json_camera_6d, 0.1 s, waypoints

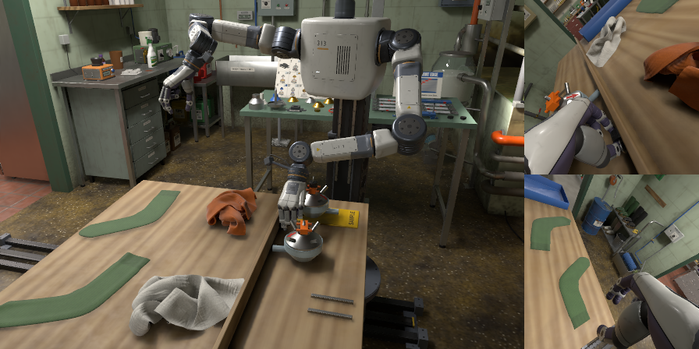R -277 -221 1322, 1 91 41, -91 18 -38, 43, tips 15 18 125, 23 76 125, 7 76 125, -10 40 66, -22 40 59. L 76 155 1224, 2 91 41, 34 -39 86, 4, tips 15 -32 124, 16 -58 125, 7 -44 68, -10 -40 60, -21 -40 54. Base. Camera 662, -2 -91 -41
{"right": {"position": [-0.277, -0.221, 1.322], "rotation": [0.420, 0.369, -0.829, -0.908, 0.182, -0.378], "gripper": 0.043, "thumb": [0.015, 0.018, 0.125], "index": [0.023, 0.076, 0.125], "middle": [0.007, 0.076, 0.125], "ring": [-0.010, 0.040, 0.066], "little": [-0.022, 0.040, 0.059]}, "left": {"position": [0.076, 0.155, 1.224], "rotation": [-0.940, -0.122, 0.317, 0.339, -0.389, 0.856], "gripper": 0.004, "thumb": [0.015, -0.032, 0.124], "index": [0.016, -0.058, 0.125], "middle": [0.007, -0.044, 0.068], "ring": [-0.010, -0.040, 0.060], "little": [-0.021, -0.040, 0.054]}, "base": [0.000, 0.000, 0.000]}

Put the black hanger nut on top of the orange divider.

{"right": {"position": [-0.278, -0.220, 1.323], "rotation": [0.418, 0.365, -0.832, -0.909, 0.183, -0.376], "gripper": 0.043, "thumb": [0.015, 0.018, 0.125], "index": [0.023, 0.076, 0.125], "middle": [0.007, 0.076, 0.125], "ring": [-0.010, 0.040, 0.065], "little": [-0.021, 0.039, 0.059]}, "left": {"position": [0.088, 0.151, 1.218], "rotation": [-0.914, -0.143, 0.380, 0.405, -0.386, 0.829], "gripper": 0.000, "thumb": [0.016, -0.044, 0.121], "index": [0.018, -0.048, 0.121], "middle": [0.007, -0.044, 0.066], "ring": [-0.010, -0.041, 0.058], "little": [-0.021, -0.041, 0.052]}, "base": [0.000, 0.000, 0.000]}
